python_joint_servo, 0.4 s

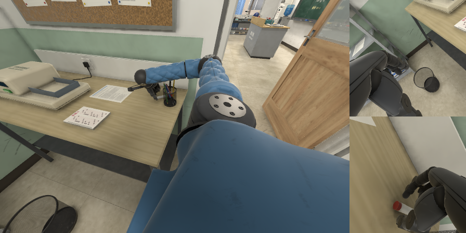R joints 108 90 -109 102 43 -90 83, 421 -668 28, -24 -19 -95, 35 -93 10, 20, tips 16 21 123, 26 72 125, 6 44 75, -13 40 67. L joints 123 9 -84 102 -104 96 -88, 496 -47 238, 0 0 -100, -100 0 0, 96, tips 17 13 122, 29 -106 123, 6 -107 125, -18 -107 121. Torso joints 237. Camera 130 -82 443, 20 -71 -68, -96 -28 0
right.servo_j([1.888, 1.566, -1.906, 1.786, 0.747, -1.565, 1.441])
right.gripper.move(0.020)
right.move_thumb(0.016, 0.021, 0.123)
right.move_index(0.026, 0.072, 0.125)
right.move_middle(0.006, 0.044, 0.075)
right.move_ring(-0.013, 0.040, 0.067)
left.servo_j([2.149, 0.149, -1.471, 1.787, -1.811, 1.683, -1.530])
left.gripper.move(0.096)
left.move_thumb(0.017, 0.013, 0.122)
left.move_index(0.029, -0.106, 0.123)
left.move_middle(0.006, -0.107, 0.125)
left.move_ring(-0.018, -0.107, 0.121)
torso.move(0.237)

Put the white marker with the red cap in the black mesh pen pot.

right.servo_j([1.863, 1.558, -1.919, 1.778, 0.742, -1.538, 1.468])
right.move_thumb(0.017, 0.021, 0.123)
right.move_index(0.025, 0.072, 0.124)
left.servo_j([2.149, 0.147, -1.472, 1.786, -1.811, 1.683, -1.531])
